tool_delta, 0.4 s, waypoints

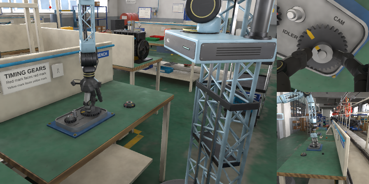R -262 525 1149, -1 100 0, 10 0 99, 39, tips 0 -34 176, 30 107 171, 0 29 178, -30 106 172. Camera 1416, 1 35 94, 100 -2 0

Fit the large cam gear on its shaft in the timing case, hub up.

R500500499500500500503t500498500i500499500m500501500r500499500
